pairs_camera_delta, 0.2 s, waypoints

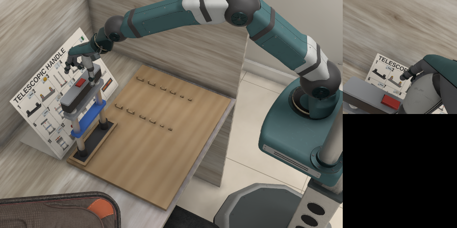R -292 -120 1451, -17 79 59, -85 -42 32, 60, tips 15 -5 124, 15 97 126, 6 44 74. Base. Camera 1456, 1 -62 -79

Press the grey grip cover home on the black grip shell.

position x=+7 y=-3 z=+1 rotation rx=+1.0 ry=-0.2 rz=-1.1 grip=-15 thumb thumb_x=+0 thumb_y=+12 thumb_z=+0 index index_x=+0 index_y=-7 index_z=-1 middle middle_x=+0 middle_y=+0 middle_z=+0 | base forward=+0 left=+0 turn_left=+0.0
